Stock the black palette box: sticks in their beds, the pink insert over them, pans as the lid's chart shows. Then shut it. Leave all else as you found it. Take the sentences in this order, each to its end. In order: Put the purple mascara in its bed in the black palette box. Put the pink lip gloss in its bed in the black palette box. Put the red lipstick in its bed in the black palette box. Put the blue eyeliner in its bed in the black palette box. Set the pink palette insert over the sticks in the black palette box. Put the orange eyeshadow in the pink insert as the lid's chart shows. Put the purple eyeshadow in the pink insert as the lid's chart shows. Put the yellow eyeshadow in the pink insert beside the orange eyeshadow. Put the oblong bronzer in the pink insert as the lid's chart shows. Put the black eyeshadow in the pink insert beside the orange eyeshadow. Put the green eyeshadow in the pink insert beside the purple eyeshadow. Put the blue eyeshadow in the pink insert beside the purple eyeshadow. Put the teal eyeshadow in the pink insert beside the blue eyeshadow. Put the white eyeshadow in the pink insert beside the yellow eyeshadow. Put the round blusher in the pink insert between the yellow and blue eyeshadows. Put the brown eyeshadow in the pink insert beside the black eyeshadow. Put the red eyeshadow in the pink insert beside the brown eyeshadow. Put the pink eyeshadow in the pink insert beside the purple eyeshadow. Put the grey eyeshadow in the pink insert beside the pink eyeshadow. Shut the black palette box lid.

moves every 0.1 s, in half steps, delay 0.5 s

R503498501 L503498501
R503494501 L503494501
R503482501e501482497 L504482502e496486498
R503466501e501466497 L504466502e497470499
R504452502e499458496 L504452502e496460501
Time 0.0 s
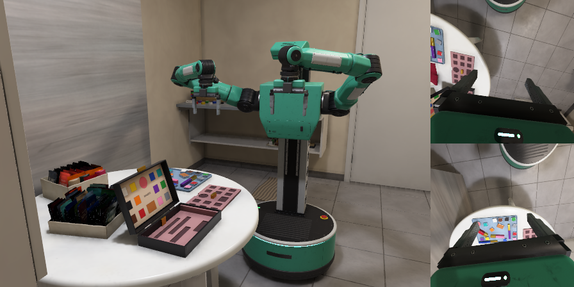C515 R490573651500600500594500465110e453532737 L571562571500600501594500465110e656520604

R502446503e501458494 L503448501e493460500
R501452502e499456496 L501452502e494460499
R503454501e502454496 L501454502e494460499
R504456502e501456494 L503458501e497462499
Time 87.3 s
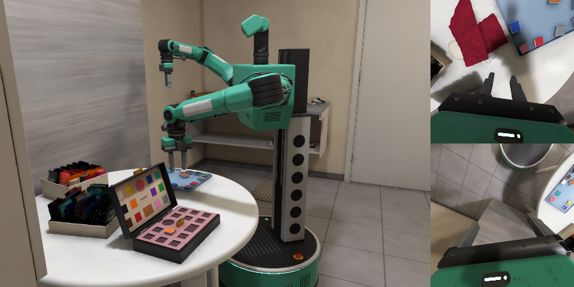C515 R434546725500600500525500403110e482505805 L463613560501600500588500548036e541532511

L430530579501462502500e410518566
L428532576500466500500e411520575
L426530572500470500500e419524577
L435528564501480502500e437526567
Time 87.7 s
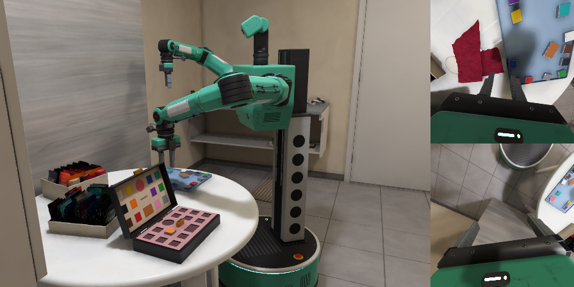C515 R434546725500600500525500403110e482506805 L449618580500600500570500571036e518532521

L446524552499488503500
L462516533499494503500
L478510517
L488506508
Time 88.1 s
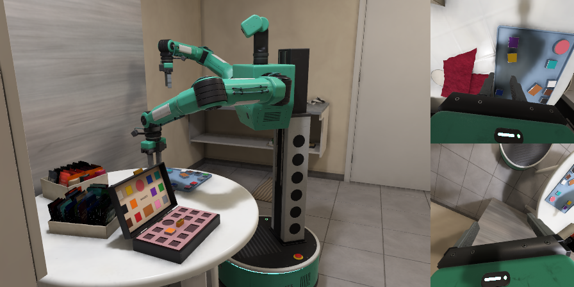C515 R434546725500600500525500403110e482505805 L433625597501600500548500588036e497536535

L495502503
hold
L502498499
hold
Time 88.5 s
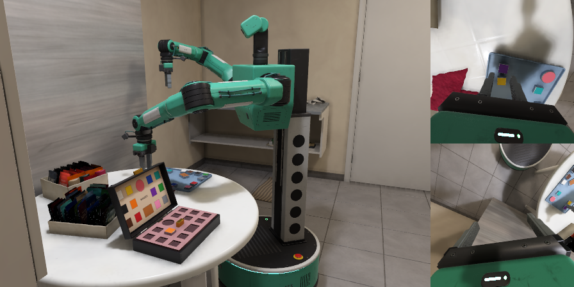C515 R434547726500600500525500403110e483506805 L422630607501600500540500591036e486541548

hold
L502498499
hold
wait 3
L503500498
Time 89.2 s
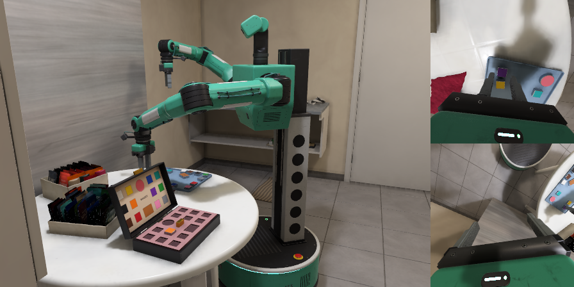C515 R434547725500600500525500403110e483506805 L421631608500600500541500591036e485542550

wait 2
L503498498
hold
L502500499
L502516499500498500500
L502532499
L502534499500498500500
L502526499
L502514499
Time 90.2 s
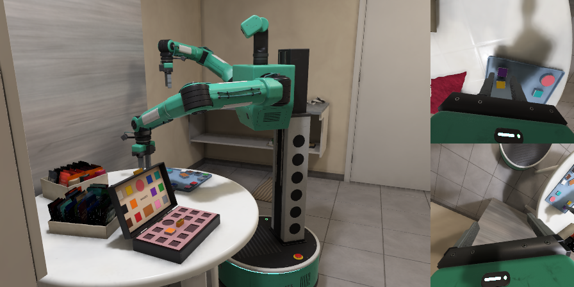C515 R434547725500600500525500403110e483506805 L421631608500600500541500591036e485542550

L503506501
hold
hold
L503498498500500500496
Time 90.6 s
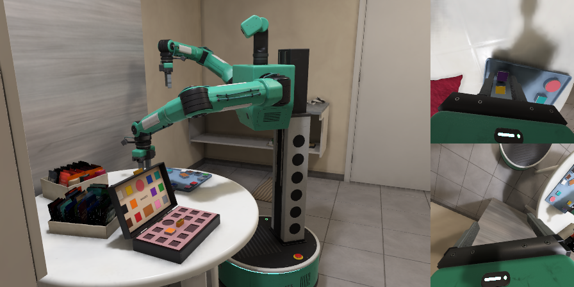C515 R434547725500600500525500403110e483506805 L421637608500600500539500592036e484545551

hold
hold
L502498499501500502496
hold
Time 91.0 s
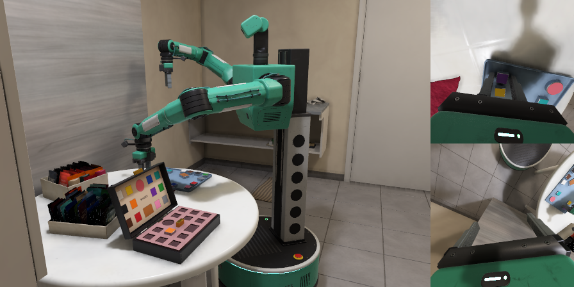C515 R434547725500600500525500403110e483506805 L421639608500600500539500592036e484546551

L502498499500500500496
hold
L502498499500500500496
hold
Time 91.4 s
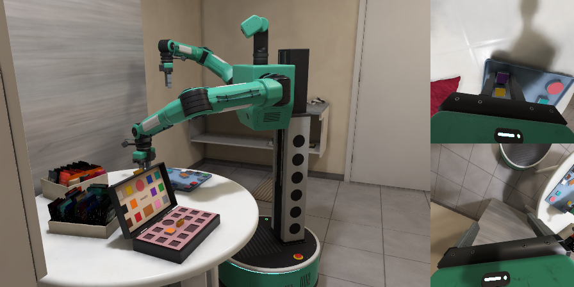C515 R434547725500600500525500403110e483506805 L421639608500600500539500592028e484546551

L502498499500500500496
hold
L503498501500500500505
hold
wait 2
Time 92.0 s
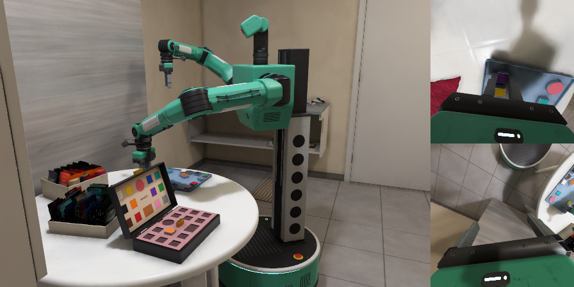C515 R434547725500600500525500403110e483506805 L421639608500600500539500592025e484546551

L502490499
L503480498
L507470495
L515466490
L536464478500504500500
L559466462500510500500
L574468449500522500500
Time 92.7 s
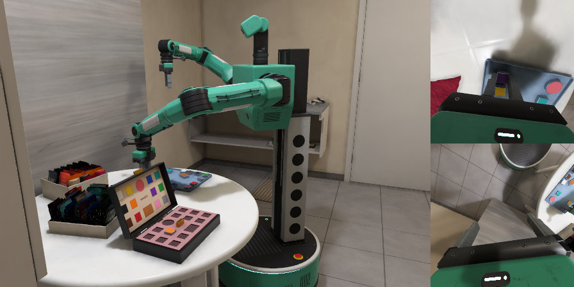C515 R434547725500600500525500403110e483506805 L421637608500600500539500592025e484546551

L580468443502530499500e561470437
L578472440501534497500e565476439
L572476439499536498500e569484441
L570478435500538500500e572488446
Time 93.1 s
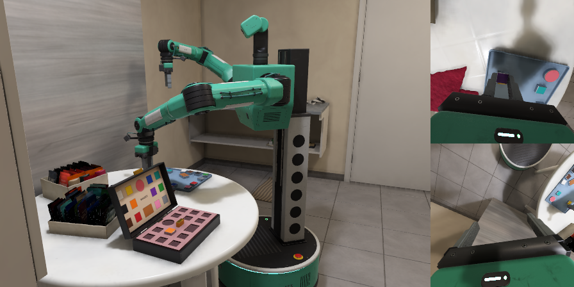C515 R434547726500600499525499403110e483506805 L426631605500600500542500591025e487542546

L567480435500538500500e576488448
L565482432499538498500
L562484428499538498500
L560486425499538498500
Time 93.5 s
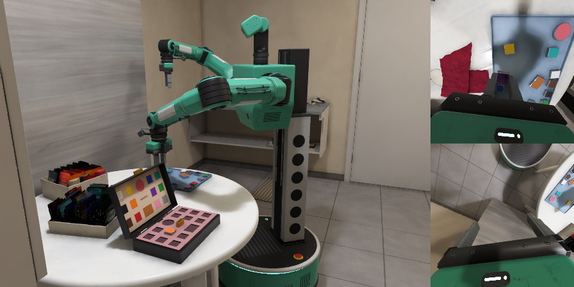C515 R434546725500600500525499403110e483506805 L443624593500600500561500579025e501536532

L555488421500538500500
L551490419500536500500
L547492417499538498500e582500475
L543496415499538498500
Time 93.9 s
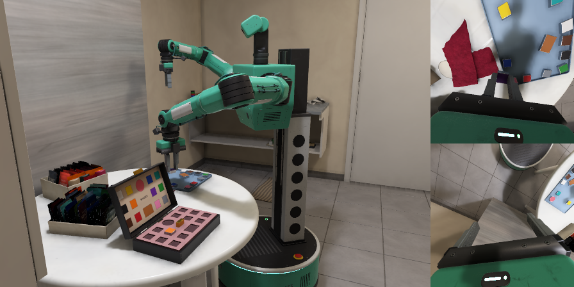C515 R434546725500600500525500403110e482505805 L457620578500600500581500558025e518533520

L538498414499538498500
L531500411500538500500
L527502409500538500500
L523506409498536501500
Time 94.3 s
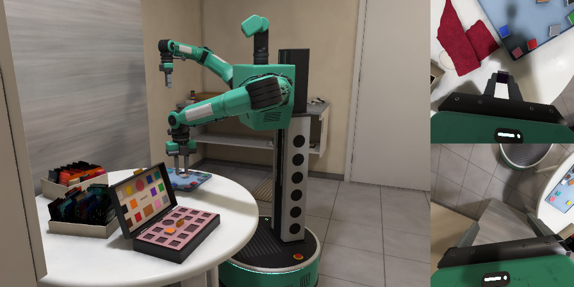C515 R434546725500600500525500403110e482505805 L469618561500600500594500534025e539534511

L517506408497538499500
L513508409499538498500
L509512407500538500500
L504516403498536501500
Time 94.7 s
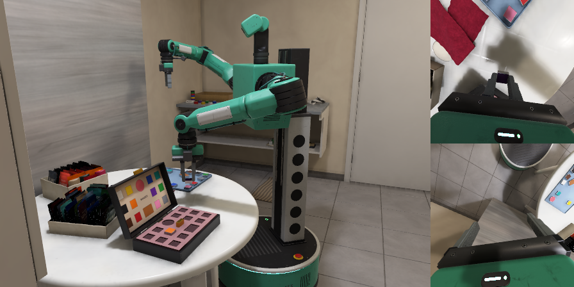C515 R434546725500600500525500403110e482505805 L476618542500600501600500505025e557536508

L498518402498532501500
L495518414500522500500e482498502
L494516431497512499500e481494501
L494512456497506499500
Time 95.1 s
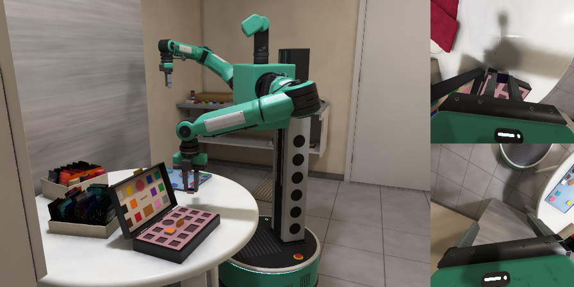C515 R434546725500600500525500403110e482505805 L480620522500600501597500477025e567538507

L497510478
L500508493
L502506499
hold
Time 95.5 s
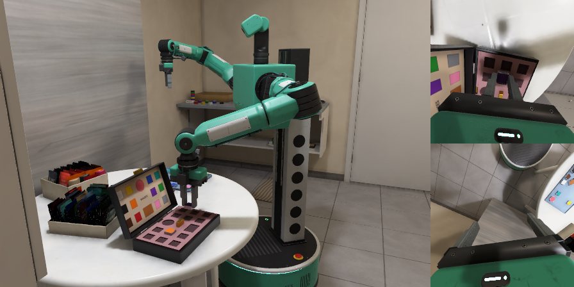C515 R434546725500600500525500403110e482505805 L479625502500600501591500458025e567539507

hold
hold
L501498502
hold
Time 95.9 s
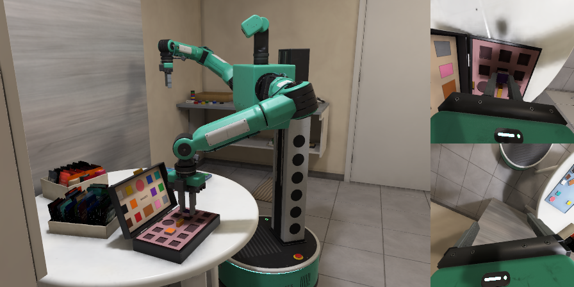C515 R434546725500600500525500403110e482505805 L479627497501600500590500457025e565539507

L501498504
hold
hold
hold
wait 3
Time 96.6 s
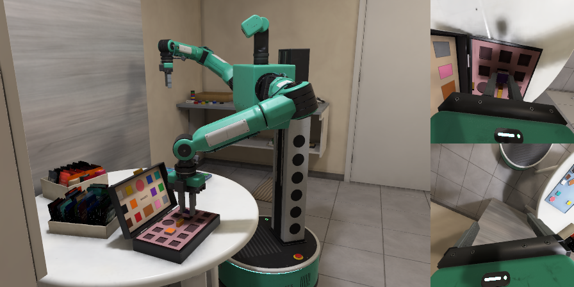C515 R434546725500600500525500403110e482505805 L478628497501600500590500457025e564539507

L500508500
L500516500
L501516502
L501510502
L503504501
L501502502
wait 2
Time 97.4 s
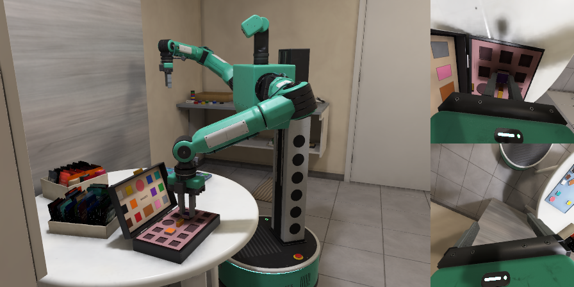C515 R434546725500600500525500403110e482505805 L478630497501600500590500457025e563540507

hold
hold
hold
L501502502500500500510
L501502502500500500507
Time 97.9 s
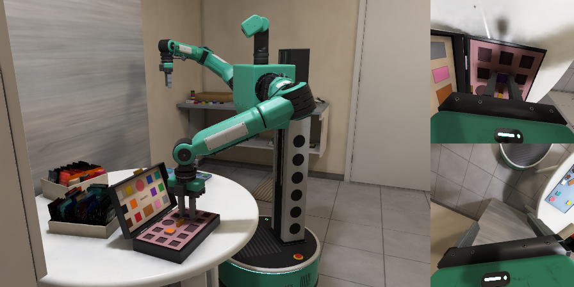C515 R434546725500600500525500403110e482505805 L478631497501600500590500457025e563540507

hold
hold
hold
hold
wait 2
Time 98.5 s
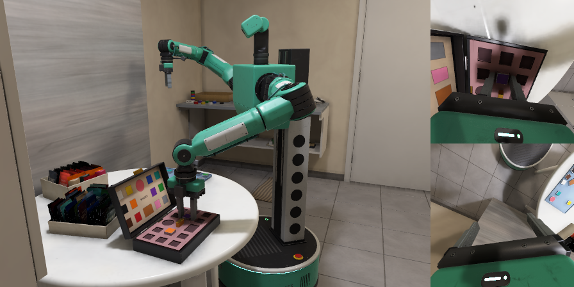C515 R434546725500600500525500403110e482505805 L478632497501600500590499457035e563540507

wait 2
L503488501
L503480501
L503472508
L505468518
L508470543
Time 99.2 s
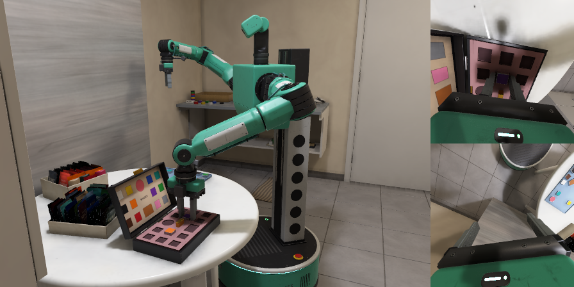C515 R434546725500600500525500403110e482505805 L478632497501600500590500457032e563540507

L510474568500500500504
L509476588500498500500
L507478602500496500500
L497480606500496500500e484486501
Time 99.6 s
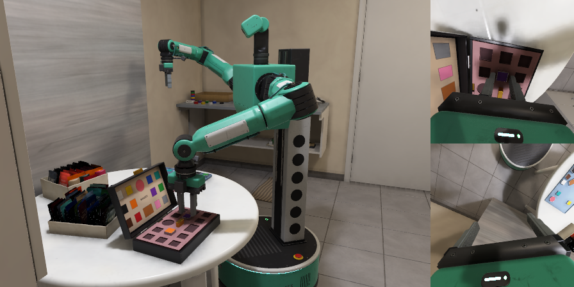C515 R434546725500600500525500403110e482505805 L479627498501600500590500457032e564540507

L491482608500496500500
L483484606500496500500
L478490607503496501500
L472494601503494501500
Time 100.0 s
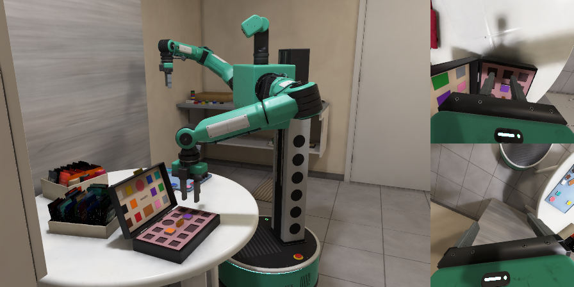C515 R434546725500600500525500403110e482505805 L480622514500600500591499458036e568539507

L465496601e414482513
L459502600500496500500e400482520
L454504596500494500500e400488524
L449508593e398494531
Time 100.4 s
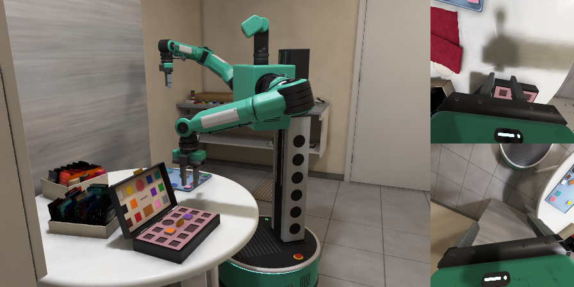C515 R434546725500600500525500403110e482506805 L477619537500600499592499461036e562537507

L445510590501496502500e394496541
L442512588501494502500
L439516585
L434516581501496502500
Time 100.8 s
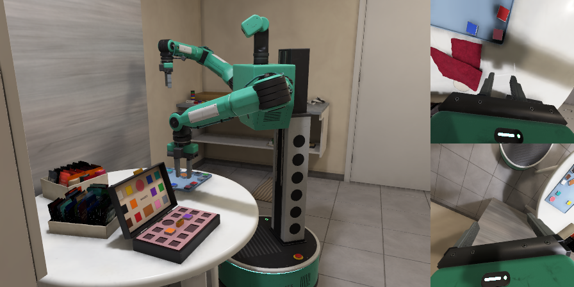C515 R434546725500600500525500403110e482505805 L469619558500600500593499464036e545534510

L434520577501494502500
L431522576
L433524572500498500500e420518567
L441520559500498500500e432512563
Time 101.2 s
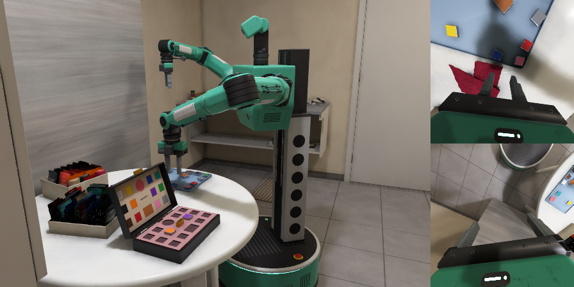C515 R434546725500600500525500403110e482506805 L456622578500600500595499468036e522533518

L453516544
L470512527
L481506518
L491502508
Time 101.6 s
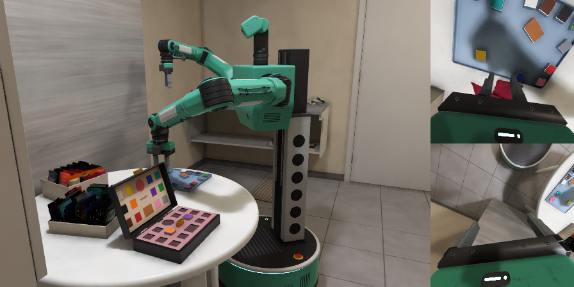C515 R434546725500600500525500403110e482506805 L441627595501600500596499471036e502536531

L495500503501500502500
hold
hold
hold
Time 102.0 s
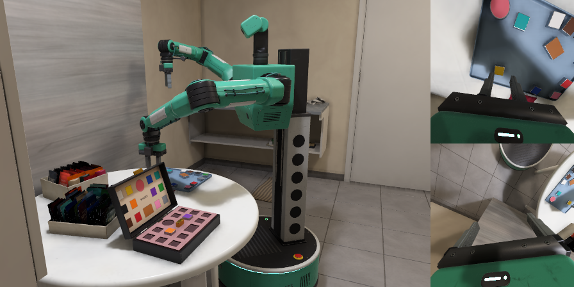C515 R434547725500600500525500403110e482506805 L431630604501600500596499472036e491539542

hold
hold
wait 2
L503498498
hold
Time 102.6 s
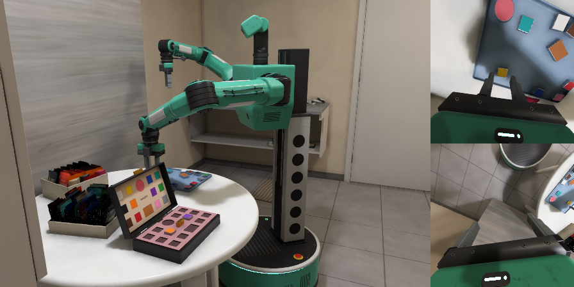C515 R434547725500600500525500403110e483506805 L430631605500600500596500472036e490540543

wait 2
L502518499
L503534498500502500500
L503536498
L502526499
L503514501
L503506501
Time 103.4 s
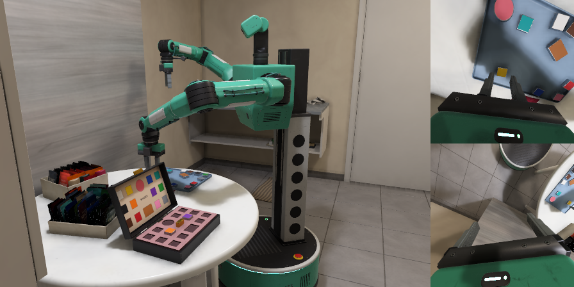C515 R434547725500600500525500403110e482506805 L430631604500600500596500472036e490540543

hold
hold
L502498499500500500496
hold
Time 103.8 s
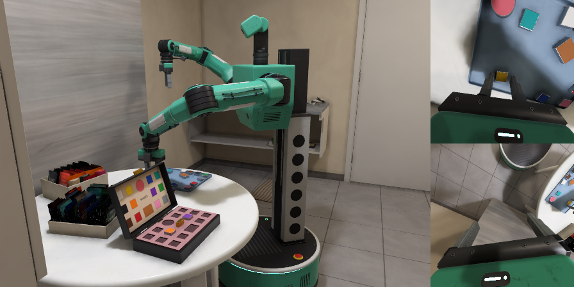C515 R434547725500600500525500403110e482506805 L430638604501600500596499471036e489544544

L502498499500500500496
hold
L502498499501500502496
hold
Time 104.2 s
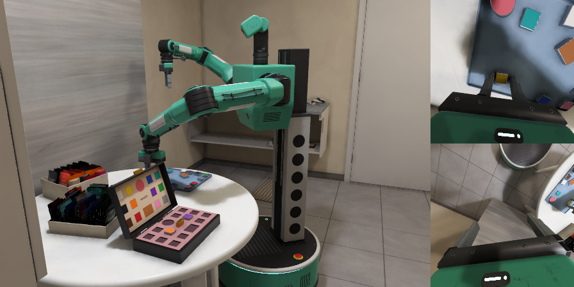C515 R434547725500600500525500403110e482506805 L430639604500600500596500471036e489544544

L502498499500500500496
hold
L502498499500500500496
hold
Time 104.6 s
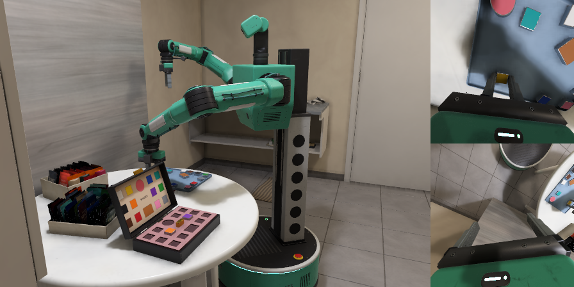C515 R434547725500600500525500403110e482506805 L430639604501600500596499471028e489544544

L502498499500500500505
hold
hold
L503490501
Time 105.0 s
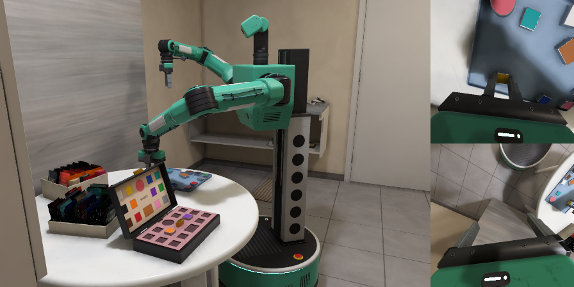C515 R434547725500600500525500403110e483506805 L430639604500600500596500471025e489544544

L504480499
L507472495
L517468489
L539468476
L561470461
L578472447500502500500
L585470440e574474435
